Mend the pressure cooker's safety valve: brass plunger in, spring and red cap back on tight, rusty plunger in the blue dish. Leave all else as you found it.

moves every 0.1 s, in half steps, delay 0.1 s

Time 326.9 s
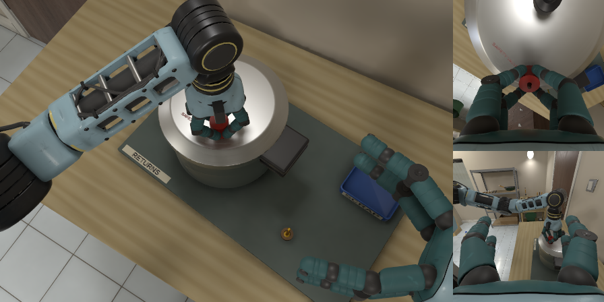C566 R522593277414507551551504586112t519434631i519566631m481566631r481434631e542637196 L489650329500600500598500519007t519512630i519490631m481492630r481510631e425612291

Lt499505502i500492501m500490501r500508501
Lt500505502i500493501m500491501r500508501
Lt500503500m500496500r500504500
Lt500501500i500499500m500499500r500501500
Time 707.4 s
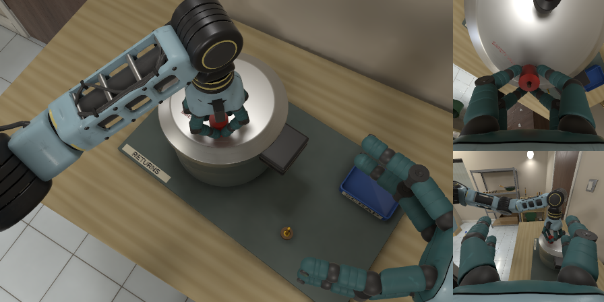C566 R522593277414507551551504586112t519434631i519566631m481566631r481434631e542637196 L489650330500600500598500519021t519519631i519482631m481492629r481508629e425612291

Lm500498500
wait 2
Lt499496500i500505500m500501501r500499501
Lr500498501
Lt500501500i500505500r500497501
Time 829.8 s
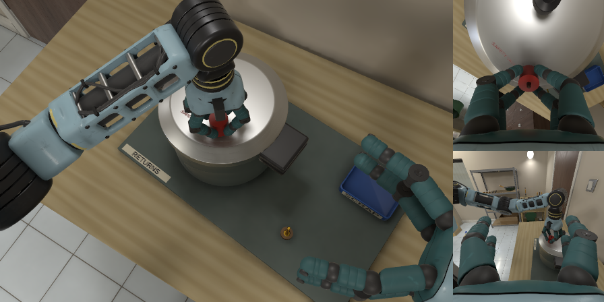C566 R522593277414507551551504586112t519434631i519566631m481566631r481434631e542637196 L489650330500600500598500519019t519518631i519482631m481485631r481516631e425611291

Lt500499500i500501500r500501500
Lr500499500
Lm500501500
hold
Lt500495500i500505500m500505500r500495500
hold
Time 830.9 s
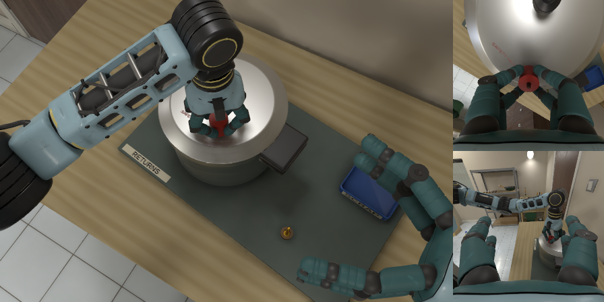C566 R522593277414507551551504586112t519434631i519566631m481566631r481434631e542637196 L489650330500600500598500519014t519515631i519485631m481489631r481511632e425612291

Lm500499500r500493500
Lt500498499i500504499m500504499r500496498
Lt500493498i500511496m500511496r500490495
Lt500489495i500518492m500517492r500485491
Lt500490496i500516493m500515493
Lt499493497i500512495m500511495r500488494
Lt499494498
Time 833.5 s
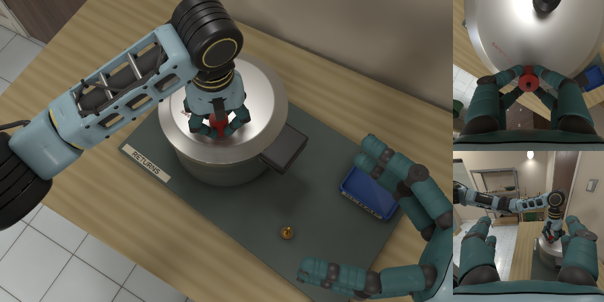C566 R522593277414507551551504586112t519434631i519566631m481566631r481434631e542637196 L489650330500600500598500519014t519515631i519485631m481489631r481511631e425611291

Lm500499500
Lm500499500r500495500
Lr500494500
Lt500496499i500506498m500507498r500493497
Lt500491497i500513495m500514494r500487493
Lt500488495i500519492m500519491r500482489
Lt500492497i500515494m500513494r500486492
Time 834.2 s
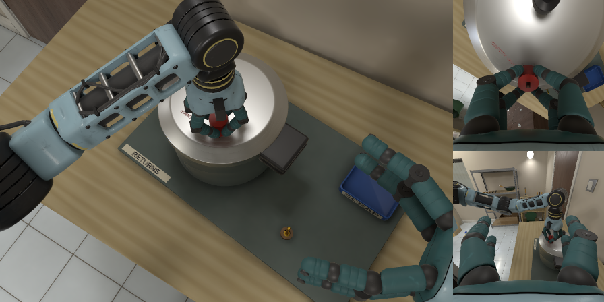C566 R522594277414507551551504586112t519434631i519566631m481566631r481434631e542637195 L489650330500600500598500519011t519513630i519486630m481492630r481507631e425612291

Lt500494498i500511496m500510496r500489494
Lr500489495
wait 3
Lt500496499i500508497m500508497r500491496
Lt500499500i500503499m500503499r500497499
Lt500501500i500499500m500499500r500501500
Lt500503500i500497500m500497500r500503500
Lt500504500i500496500m500496500r500504500
hold
hold
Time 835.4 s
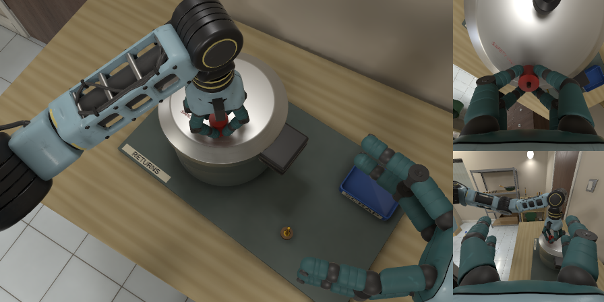C566 R522593277414507551551504586112t519434631i519566631m481566631r481434631e542637196 L489650330500600500598500519018t519517630i519483631m481488631r481512631e425611291

Lt500498500i500501500
hold
Lr500500499
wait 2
Lt499497500i500504500m500504500r500496500
hold
Lt499499501
Lt500502500i500498500m500499500r500495500
Li500498500r500495500
Lr500494500
Lt500497499i500505499m500505498r500496498
Lt500492497i500512496m500512495r500489494
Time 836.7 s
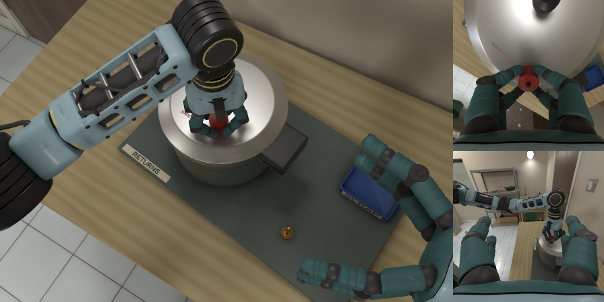C566 R522593277414507551551504586112t519434631i519566631m481566631r481434631e542637196 L489650330500600500598500519015t519515631i519484631m481489631r481508632e425611291

Lt500488496i500518493m500518492r500483490
Lt500493498i500512496m500511496r500488494
Li500511496
Lm500510496
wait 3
Lt500495498i500508497m500508497r500492496
Lt500498500i500503499m500503499r500497499
Lt500501500i500499500m500499500r500501500
Lt500503500i500497500m500497500r500503500
Lt500504500i500496500m500496500r500504500
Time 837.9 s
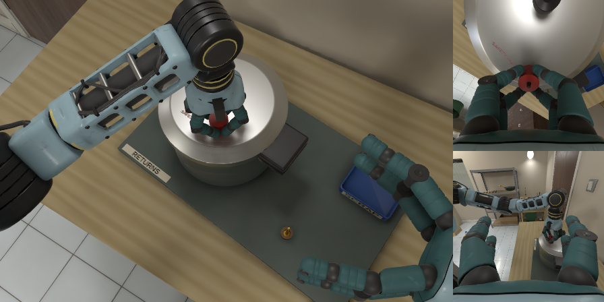C566 R522593277414507551551504586112t519434631i519566631m481566631r481434631e542637196 L489650330500600500598500519014t519515630i519485631m481490631r481510631e425612291

hold
Lm500497500
Lt500499500i500501500
Li500501500
Lr500501500
Lr500501499
hold
Lt499496500i500504500m500504500r500495500
Lr500496500
Li500504500
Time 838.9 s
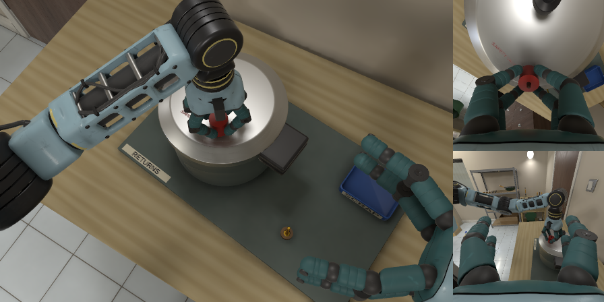C566 R522593277414507551551504586112t519434631i519566631m481566631r481434631e542637196 L489650330500600500598500519013t519514631i519485631m481488631r481512631e425611291

Lt500502500i500499500m500499500r500495500
Li500499500
Lr500494500
Lt500497500i500505499m500504499r500496498
Lt500492498i500512496m500511496r500489495
Lt500489496i500518493m500517493r500484491
Lt500493497i500513495m500510496r500487494
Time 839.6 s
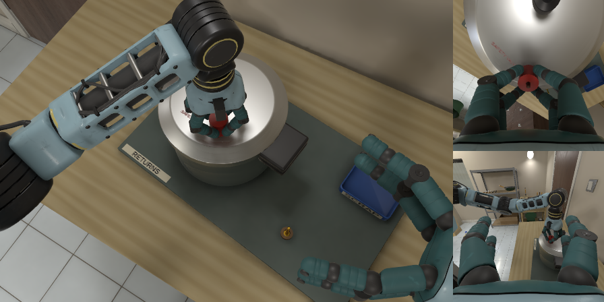C566 R522593277414507551551504586112t519434631i519566631m481566631r481434631e542637196 L489650330500600500598500519010t519513631i519487631m481491630r481508631e425612291

Lt500493497i500512495m500510496r500487493
Lr500487494
hold
Lt499494498
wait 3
Lt500495499i500509497m500507497r500490496
Lt500498500i500503499m500503499r500497499
Lt500501500i500499500m500499500r500501500
Lt500503500i500497500m500497500r500503500
Lt500505500i500495500m500495500r500504500
hold
Lr500503500
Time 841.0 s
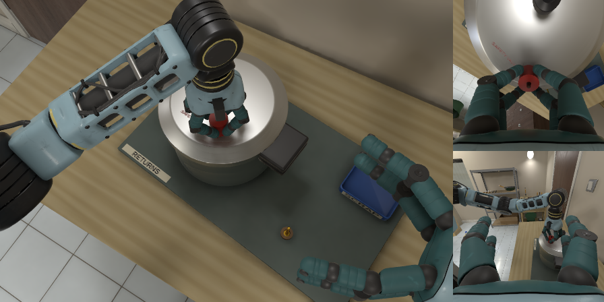C566 R522593277414507551551504586112t519434631i519566631m481566631r481434631e542637196 L489650330500600500598500519016t519516631i519483631m481488630r481511632e425612291

Lt500499499i500500499r500502499
hold
Li500501500
hold
Lt500501500m500498500r500504500
Lt499497501i500504500m500504500r500496500
Lr500496500
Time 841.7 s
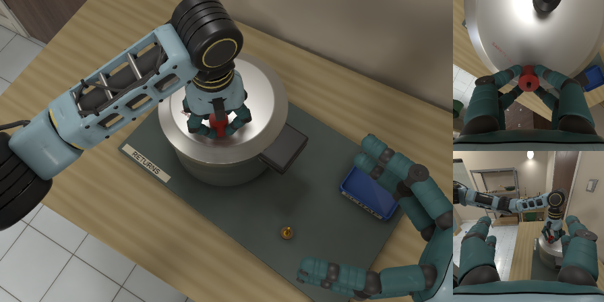C566 R522593277414507551551504586112t519434631i519566631m481566631r481434631e542637196 L489650330500600500598500519016t519516630i519483631m481486631r481515631e425612291

Li500504500
Lt500502500i500499500m500504500r500496500
Lt500502500i500499500m500499500r500495500
hold
Lr500494500
Lt500498499i500503499m500503499r500496498
Lt500493497i500510496m500510496r500490495
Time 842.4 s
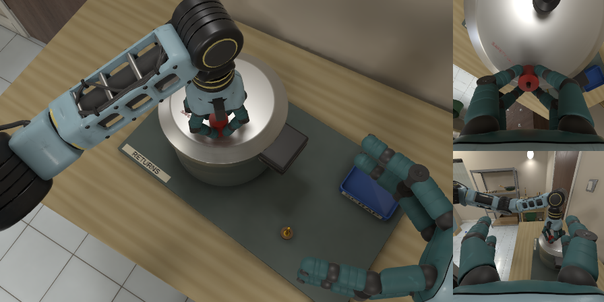C566 R522593277414507551551504586112t519434631i519566631m481566631r481434631e542637196 L489650330500600500598500519015t519516631i519484631m481488631r481509632e425611291

Lt500489496i500516493m500516493r500485491
Lt500491497i500515494m500513494r500485492
Lt500495498i500511496m500509496r500489494
Lr500489495
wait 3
Lt500496499i500508497m500507497r500491496
Lt500499500i500503499m500502499r500497499
Lt500501500i500499500m500499500r500501500
Lt500503500i500497500m500497500r500503500
Lt500503500i500497500m500497500
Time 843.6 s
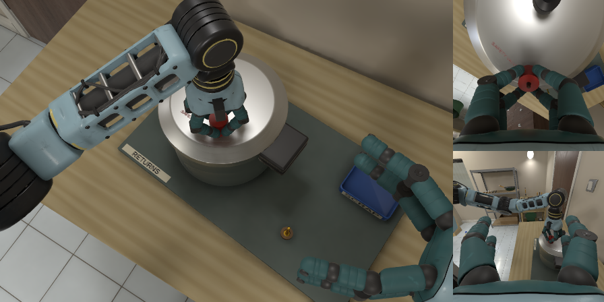C566 R522593277414507551551504586112t519434631i519566631m481566631r481434631e542637196 L489650330500600500598500519014t519515630i519485630m481490630r481510631e425612291

hold
Lr500501500
Li500501500r500501500
Lt500499500
Lt500498500
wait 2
Lt499497501i500504501m500502501r500496500
hold
Lt499502500i500499500m500503501r500496500
Lm500499501r500495500
Lt500497499i500505498m500502499r500496498
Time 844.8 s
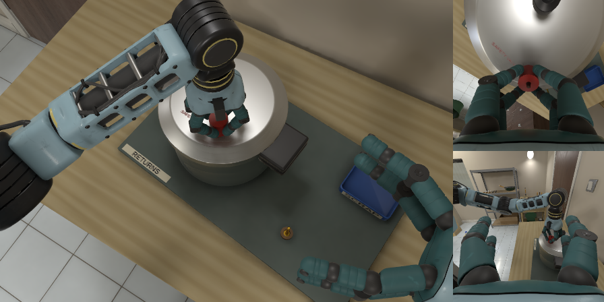C566 R522593277414507551551504586112t519434631i519566631m481566631r481434631e542637196 L489649330500600500598500519014t518515631i519485632m481489631r481510632e425611291

Lt500491498i500513496m500508496r500491496
Lt500489497i500516495m500512495r500488494
Li500514495m500511495r500488494
hold
hold
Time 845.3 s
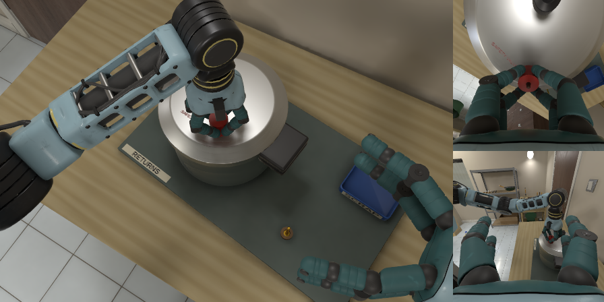C566 R522593277414507551551504586112t519434631i519566631m481566631r481434631e542637196 L489650330500600500598500519010t519513631i519487631m481490630r481509631e425612291

Lm500510495r500488494
Lt500494498i500509497m500508497r500491496
Lt500498499i500503499m500503499r500497499
Lt500501500i500499500m500499500r500501500
Lt500503500i500497500m500497500r500503500
Lt500505500i500495500m500495500r500505500
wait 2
Lt499500500i500500499
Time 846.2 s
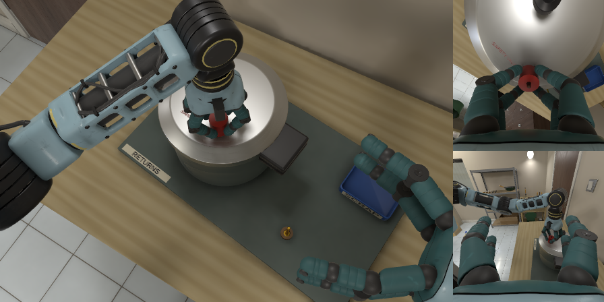C566 R522593277414507551551504586112t519434631i519566631m481566631r481434631e542637196 L489650330500600500598500519019t519517631i519483631m481486630r481514631e425612291

Lt500499500i500501500m500498500r500504500
Lt500499500i500501500m500497500
Lt500501500i500499500
Li500499500r500502500
Lt500496501i500504501m500504501r500495500
Lt500496501i500504501m500504501
Lt500495500i500505500m500504500r500495500
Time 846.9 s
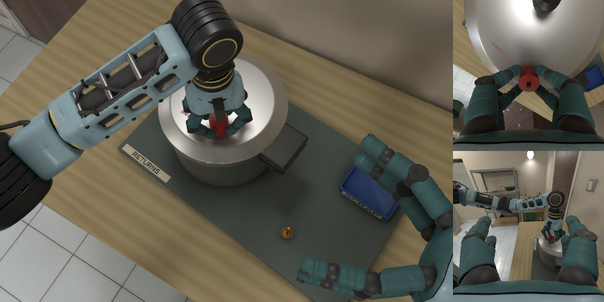C566 R522593277414507551551504586112t519434631i519566631m481566631r481434631e542637196 L489650330500600500598500519016t519516631i519484631m481485631r481515631e425612291

Lt500500499i500506500m500505500r500495500
Li500501499m500505500r500495500
Lm500505500r500494500
Lm500500499r500493499
Lt500498500i500506499m500504499r500495498
Lt500494498i500513496m500511496r500490495
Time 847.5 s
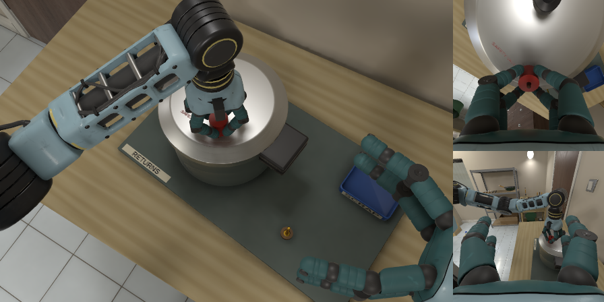C566 R522593277414507551551504586112t519434631i519566631m481566631r481434631e542637196 L489650330500600500598500519013t519515631i519486631m481489631r481509632e425612291

Lt500490496i500519492m500517492r500484491
Lt500490496i500519491m500518491r500482491
Lt500494498i500513494m500511495r500487494
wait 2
Lt499494498
Lt499496498i500510496m500508496r500490495
Lt500499500i500503499m500503499r500497499
Lt500501500i500499500m500499500r500501500
Lt500503500i500497500m500497500r500503500
Lt500505500i500496500m500496500r500504500
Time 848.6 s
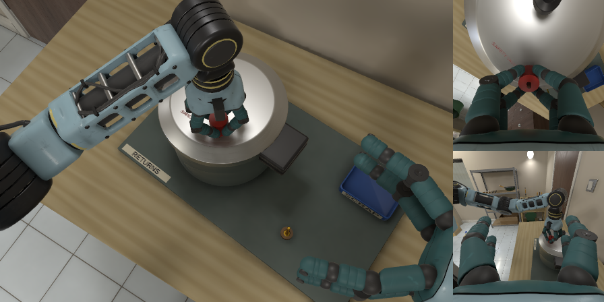C566 R522593277414507551551504586112t519434631i519566631m481566631r481434631e542637196 L489650330500600500598500519011t519514630i519486631m481490631r481510631e425612291

hold
Lm500497500r500503500
Lt500498500
Lt500498500i500499500m500496500r500504500
Lt500499501m500496500r500504500
Lt500501501m500496500
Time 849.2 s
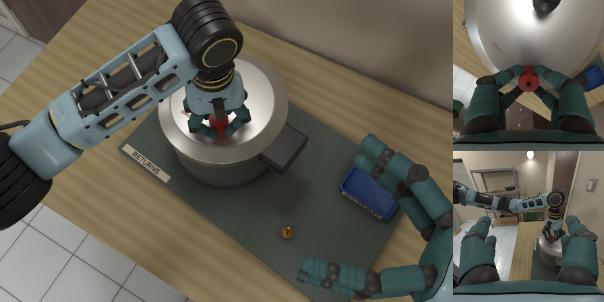C566 R522593277414507551551504586112t519434631i519566631m481566631r481434631e542637196 L489650330500600500598500519017t519516630i519483631m481485631r481515631e425611291

hold
Lt499495500i500506500m500505500r500494500
Lm500505500
Lt500495500i500506500m500505500
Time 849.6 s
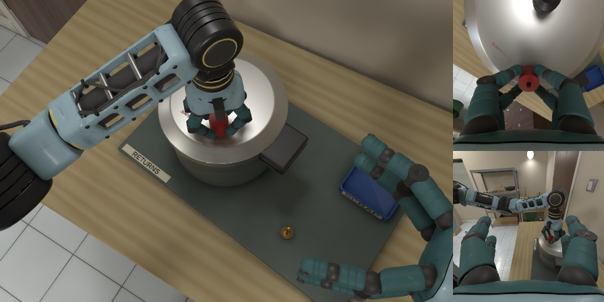C566 R522593277414507551551504586112t519434631i519566631m481566631r481434631e542637196 L489650330500600500598500519012t519514631i519486632m481486631r481513632e425612291

Lt500500499i500500499m500505500r500494499
Li500500499m500505500r500494499
Lt500501500m500501500r500494500
Lm500499500r500494500
Lt500498499i500505498m500505498r500495498
Lt500493497i500511496m500512495r500489494
Lt500490495i500518492m500518491r500483490
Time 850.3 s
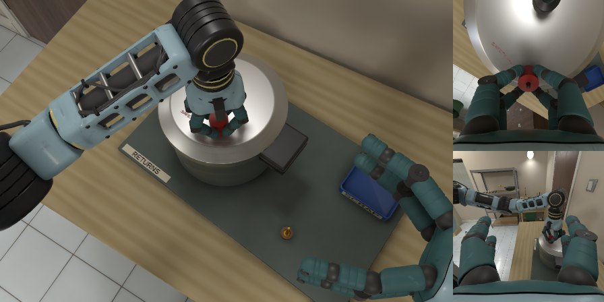C566 R522594277414507551551504586112t519434631i519566631m481566631r481434631e542637195 L489650330500600500598500519010t519513630i519487631m481491631r481508632e425612291

L496498498t500490496i500518492m500518492r500482491
Lm500516492r500483491
Lt499495499i500511496m500510496r500488495
Lt499495498r500488494
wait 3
Lt500496499i500509497m500508497r500491496
Lt500499500i500503499m500503499r500497499
Lt500501500i500499500m500499500r500501500
Lt500503500i500497500m500497500r500503500
Lt500504500i500495500m500495500r500504500
hold
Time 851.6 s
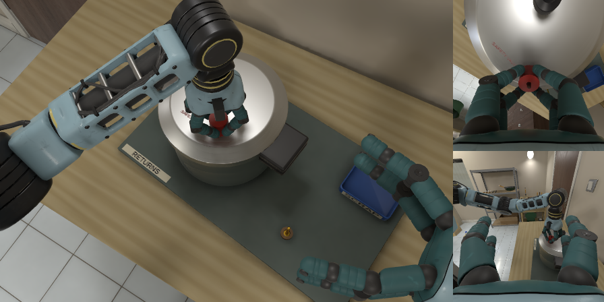C566 R522593277414507551551504586112t519434631i519566631m481566631r481434631e542637196 L489650330500600500598500519012t519514630i519486631m481490631r481510632e425612291

Lt500503500
Lt500500499i500499500r500502500
Lt500498500
Lt500498500
hold
Lt499501501m500496500r500504500
Lt499497501i500505500m500505500r500494499
Lm500505500
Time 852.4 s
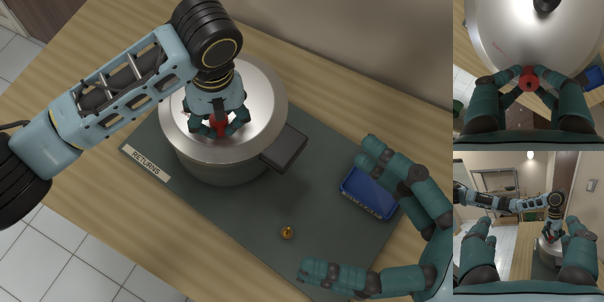C566 R522593277414507551551504586112t519434631i519566631m481566631r481434631e542637196 L489650330500600500598500519017t519516631i519483631m481485631r481515632e425612291

Lt500501500i500505500m500505500r500494500
Lt500501500i500501500m500505500r500495500
Lm500500499r500494500
Lt500498500i500503499m500502499r500497499
Lt500494498i500510497m500508497r500491496
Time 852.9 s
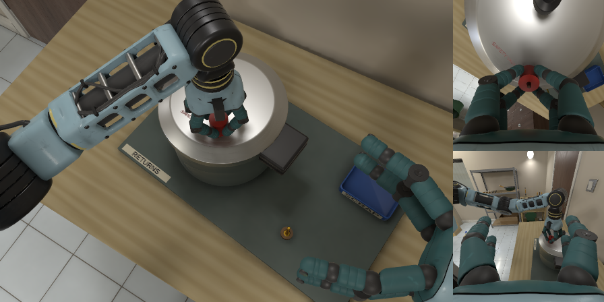C566 R522594277414507551551504586112t519434631i519566631m481566631r481434631e542637196 L489650330500600500598500519011t519514631i519487631m481491631r481509632e425612291

Lt500490496i500517493m500515494r500485492
Lt500490496i500517493m500515493r500484492
Lt500494497i500513494m500511495r500488493
Lt500493498r500487494
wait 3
Lt499495498i500509496m500508496r500490495
Lt500499500i500503499m500503499r500497499
Lt500501500i500499500m500499500r500501500
Lt500503500i500497500m500497500r500503500
Lt500505500i500496500m500495500r500505500
Lt499506500i500495500m500491500r500509500
Lt499506500i500495499m500490500r500509499
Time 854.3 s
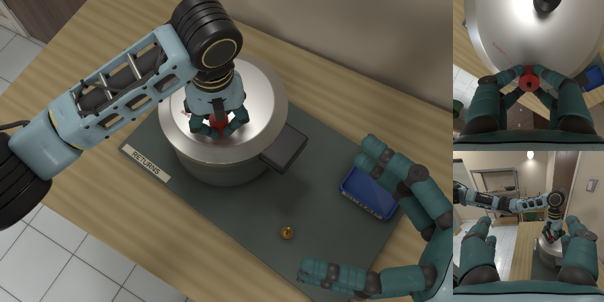C566 R522593277414507551551504586112t519434631i519566631m481566631r481434631e542637196 L489650330500600500598500519016t519516631i519484631m481488631r481512631e425612291

Lt499501500i500498499m500495500r500506499
Li500499500r500501500
Lt500498500i500501500
hold
hold
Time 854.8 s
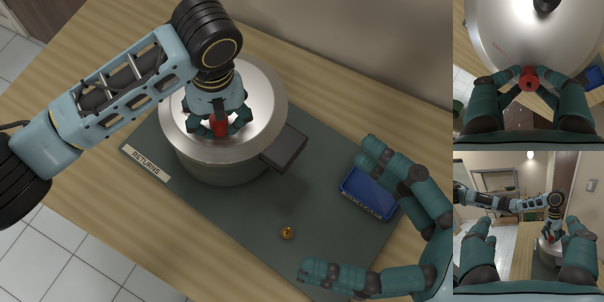C566 R522593277414507551551504586112t519434631i519566631m481566631r481434631e542637196 L489650330500600500598500519020t518518631i519482631m481482631r481518631e425612291

Lt500496500i500504500m500504500r500495500
hold
Lt500496501i500504501m500504501r500495500
Lt500501500i500504500m500504500r500495500
Li500505500m500505500r500495500
Li500499500m500505500r500495500
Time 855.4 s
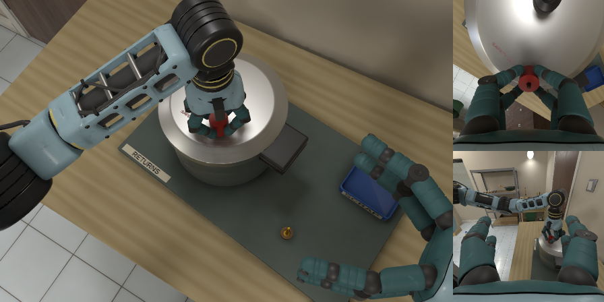C566 R522593277414507551551504586112t519434631i519566631m481566631r481434631e542637196 L489650330500600500598500519014t518516631i519486631m481488631r481512631e425612291

Li500499500m500505500r500494500
Lm500505500r500493499
Lt500498500i500504499m500503499r500496498
Lt500494498i500511496m500509496r500490495
Lt500490496i500517493m500515492r500484491
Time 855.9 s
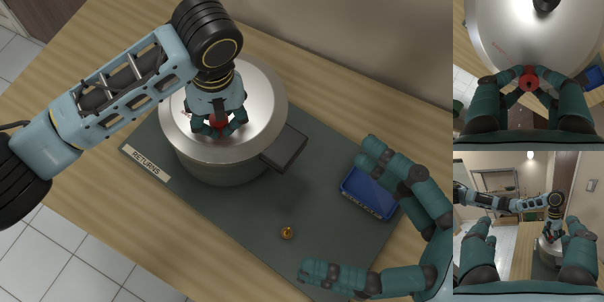C566 R522593277414507551551504586112t519434631i519566631m481566631r481434631e542637196 L489650330500600500598500519014t519516631i519486631m481491632r481509632e425612291

hold
Lt500494498i500512495m500511495r500487494
hold
Li500512495
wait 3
Lt500496499i500509497m500508497r500490496
Lt500499500i500503499m500503499r500497499
Lt500501500i500499500m500499500r500501500
Lt500503500i500497500m500497500r500503500
Lt500504500i500497500m500496500r500504500
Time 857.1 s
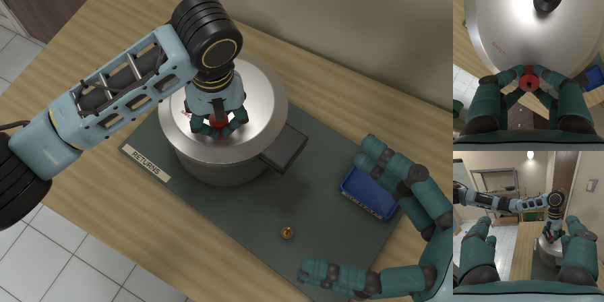C566 R522593277414507551551504586112t519434631i519566631m481566631r481434631e542637196 L489650330500600500598500519013t519515630i519486631m481491631r481510631e425612291

hold
Li500498500
Lt500498499r500501499
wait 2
Lt500499500
hold
Lt499499502i500505500m500505500r500496501
hold
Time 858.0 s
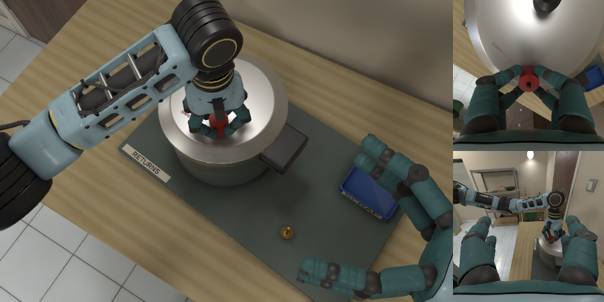C566 R522593277414507551551504586112t519434631i519566631m481566631r481434631e542637196 L489650330500600500598500519016t519516630i519483631m481488631r481513630e425612291

Lt500497501i500505500m500505500
Lt500502500i500500499m500499500r500494500
Li500500499r500493499
Lt500496499i500506498m500505498r500495498
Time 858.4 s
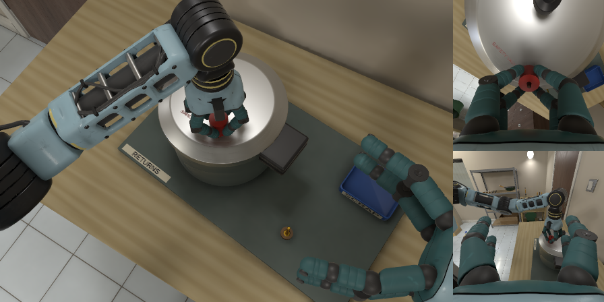C566 R522593277414507551551504586112t519434631i519566631m481566631r481434631e542637196 L489650330500600500598500519015t519516631i519485631m481489632r481510632e425612291

Lt500491498i500512497m500512496r500490495
Lt500489497i500515495m500515494r500487493
Lt500492497i500514494r500487493
Lt500492497i500514494m500513494r500486493
hold
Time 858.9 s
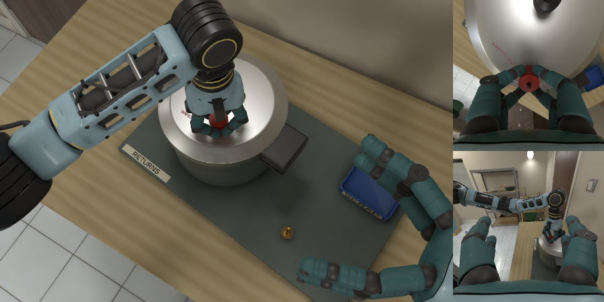C566 R522593277414507551551504586112t519434631i519566631m481566631r481434631e542637196 L489650330500600500598500519009t519513631i519488631m481492631r481509631e425612291

Li500514494m500513494
Lt499492497m500514494r500486493
Li500515494r500485493
Lm500514493
Lt499491496i500515493r500484492
Lm500515492
Lt500496499i500508497m500508497r500492497
Lt500501500i500499500m500499500r500501500
Lt500502500i500498500m500498500r500502500
Lt500504500i500496500m500496500r500504500
Lt500506500i500495500m500490500r500509500
Lt499507500i500494499m500489499r500510499
Lt499503500
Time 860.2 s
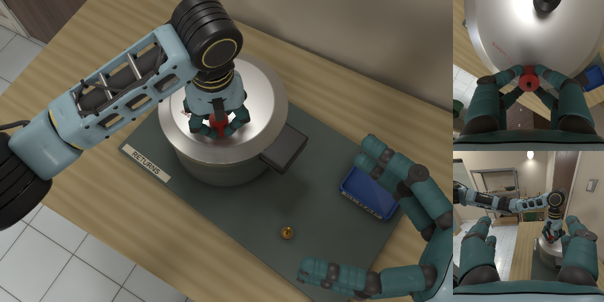C566 R522593277414507551551504586112t519434631i519566631m481566631r481434631e542637196 L489650330500600500598500519020t519519631i519483631m481484631r481516631e425612291

Lt499499500i500499500m500497500r500502500
hold
Lm500501500
Li500501500m500501500r500499500
hold
Lt500496500i500505500m500504500r500495500
Lm500504500
Lt500496500i500505500m500504500r500495500
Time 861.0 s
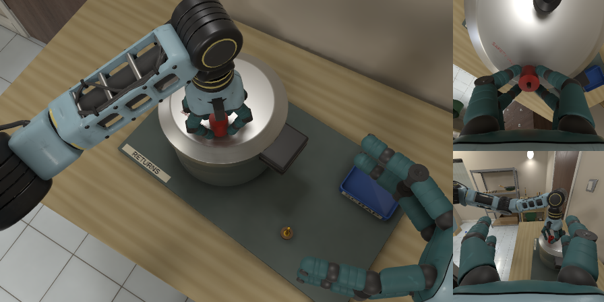C566 R522593277414507551551504586112t519434631i519566631m481566631r481434631e542637196 L489650330500600500598500519016t518516631i519484631m481483631r481516631e425612291

Lt500501500i500505500m500504500r500495500
Li500499500m500504500r500495500
Li500499500m500504500r500494500
Lm500504500r500494499
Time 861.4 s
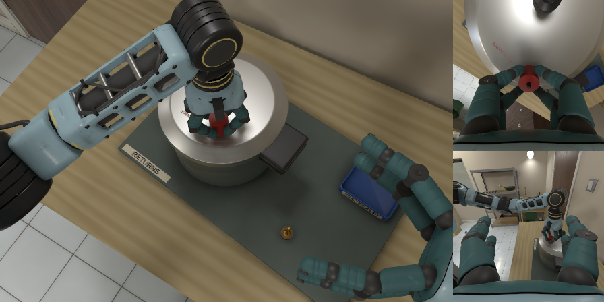C566 R522593277414507551551504586112t519434631i519566631m481566631r481434631e542637196 L489650330500600500598500519015t518517631i519485631m481488631r481511632e425612291

Lm500504500r500493499
Lm500502500
Lt500496498i500508497m500506497r500492496
Lt500491497i500514494m500512494r500486493
Lt500488496i500519492m500517492r500481490
Lt500492497i500515494m500513494r500485492
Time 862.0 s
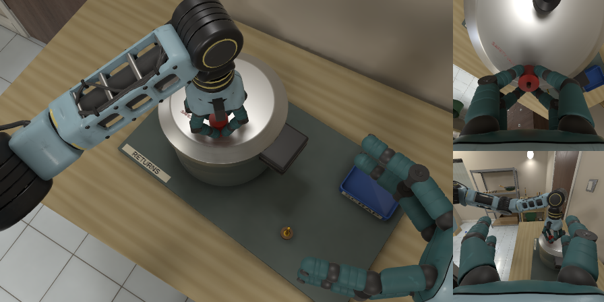C566 R522594277414507551551504586112t519434631i519566631m481566631r481434631e542637195 L489650330500600500598500519010t518514630i519487630m481492630r481507631e425612291

Lt500495499i500511496m500510496r500487494
Lt500495498r500488494
Li500512495
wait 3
Lt500496499i500509497m500507497r500491496
Lt500499500i500503499m500503499r500497499
Lt500501500i500499500m500499500r500501500
Lt500503500i500497500m500497500r500503500
Lt500504500i500496500m500496500r500503500
Lt500503500
hold
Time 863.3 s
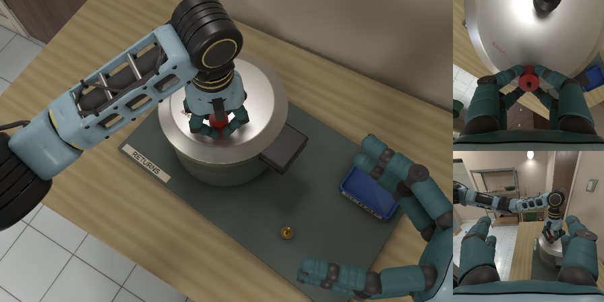C566 R522593277414507551551504586112t519434631i519566631m481566631r481434631e542637196 L489650330500600500598500519018t519518630i519483631m481488631r481511631e425612291

Lt500499500i500500499r500501500
Lt500497500r500501500
Lr500501499
Lr500501499
hold
Lt499497501i500503501m500504501r500496500
hold
Lt500502500m500504500
